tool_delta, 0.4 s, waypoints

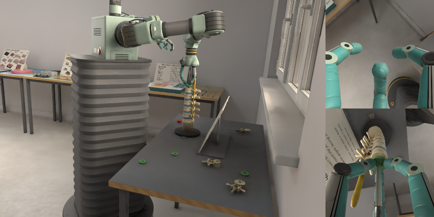R 156 227 1486, 1 100 2, -44 -1 90, 18, tips 0 -17 146, 14 8 146, -15 8 146. L 38 87 2006, 44 81 39, 83 -19 -53, 48, tips 0 32 139, 38 -22 146, 18 11 95. Base. Camera 523, 1 25 97, 100 -5 0

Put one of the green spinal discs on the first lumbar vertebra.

R500500509500500500486t500502499i497498498m504498498 L500500500500500500501t500500500i500500500m500500500 B500500500
